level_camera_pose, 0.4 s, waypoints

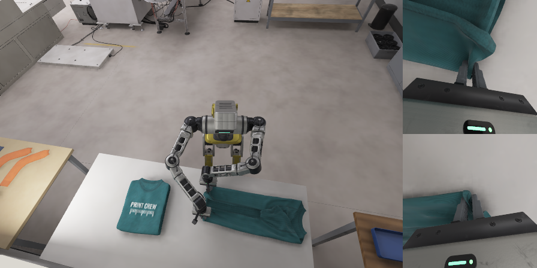R -70 1372 339, 6 99 -12, -98 9 20, 12. L -25 1373 531, 7 99 -12, -98 9 20, 12. Base. Camera 1391, -5 81 59, 100 6 0
R483843335506599488402509520012 L494843383507599488402509520012 B500500500

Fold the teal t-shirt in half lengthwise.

R484843334506599488402509520007 L495844383507599488402509520007
